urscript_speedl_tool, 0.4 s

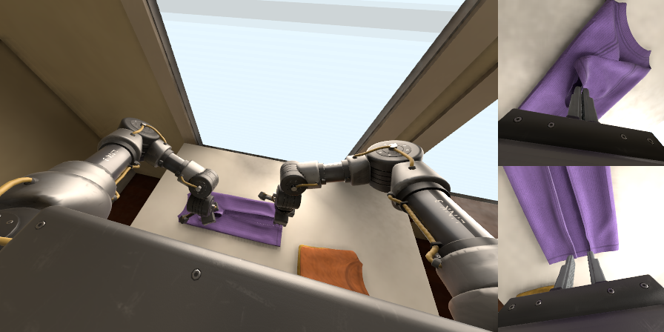R 125 703 234, 0 100 1, 24 0 97, 24. L -174 733 264, -6 98 20, -29 -21 93, 2. Base. Head 14 54. Camera 785, 0 81 58, 100 0 0

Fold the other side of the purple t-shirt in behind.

speedl(in_tool([0.000, 0.000, 0.000, 0.00, 0.00, 0.00]), a=5) # right
rq_move(198) # right
speedl(in_tool([0.002, -0.030, 0.009, -0.32, -0.01, 0.02]), a=5) # left
rq_move(247) # left
set_base([0.000, 0.000, 0.000])
set_head([0.00, 0.00])
